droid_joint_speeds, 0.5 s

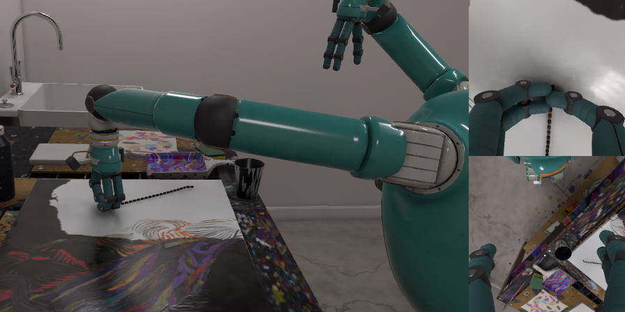R joints 143 41 -53 94 -50 115 -169, 304 -2 1232, 0 0 -100, 0 100 0, 126, tips 0 -75 146, 12 74 147, -12 74 147. L joints 107 64 -90 49 -75 84 -8, 638 413 897, 0 1 -100, 96 -26 -1, 0, tips 0 8 131, 12 -3 132, -12 -3 131. Torso joints 415. Camera -123 1069 1369, 52 -79 -32, -82 -57 7

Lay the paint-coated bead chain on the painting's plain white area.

[0.00, 0.00, 0.00, 0.00, 0.00, 0.00, 0.00, 0.00, 0.000, 0.000, 0.000, 0.000, 0.000, 0.000, 0.000, 0.000, 0.000, -0.01, 0.00, 0.00, -0.01, 0.00, 0.00, -0.01, 0.89, 0.000, 0.029, 0.004, 0.000, -0.031, 0.003, 0.000, -0.029, 0.003, 0.000]
